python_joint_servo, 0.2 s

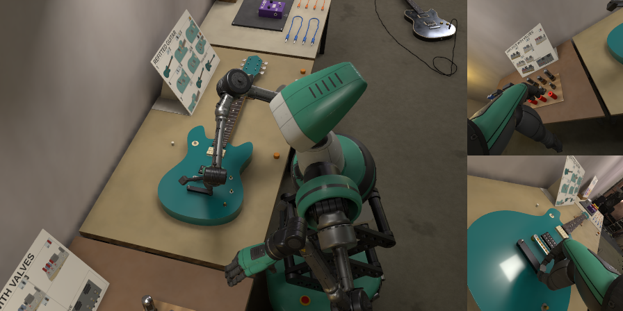R joints 136 4 -115 97 110 -103 166, 449 -22 79, 1 -1 -100, 8 -100 1, 4, tips 16 34 124, 15 60 125, 7 45 63, -10 43 55, -22 42 50. L joints 0 70 73 128 92 -113 20, 337 415 258, 0 0 -100, -100 0 0, 96, tips 15 12 123, 21 -106 124, 4 -106 125, -13 -107 122, -28 -104 102. Torso joints 142. Base. Camera 393 1038 1400, -2 -68 -74, -100 6 -3
right.servo_j([2.372, 0.074, -2.004, 1.696, 1.927, -1.805, 2.898])
right.gripper.move(0.004)
right.move_thumb(0.016, 0.034, 0.124)
right.move_index(0.015, 0.060, 0.125)
right.move_middle(0.007, 0.045, 0.063)
right.move_ring(-0.010, 0.043, 0.055)
right.move_little(-0.022, 0.042, 0.050)
left.servo_j([0.002, 1.222, 1.278, 2.225, 1.605, -1.966, 0.346])
left.gripper.move(0.096)
left.move_thumb(0.015, 0.012, 0.123)
left.move_index(0.021, -0.106, 0.124)
left.move_middle(0.004, -0.106, 0.125)
left.move_ring(-0.013, -0.107, 0.122)
left.move_little(-0.028, -0.104, 0.102)
torso.move(0.142)
base.move(0.000, 0.000, 0.000)

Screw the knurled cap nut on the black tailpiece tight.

right.servo_j([2.374, 0.073, -2.001, 1.694, 1.927, -1.811, 2.894])
right.gripper.move(0.000)
right.move_thumb(0.017, 0.041, 0.122)
right.move_index(0.016, 0.052, 0.122)
right.move_ring(-0.010, 0.043, 0.056)
right.move_little(-0.021, 0.042, 0.051)
left.servo_j([0.002, 1.221, 1.278, 2.227, 1.605, -1.967, 0.346])
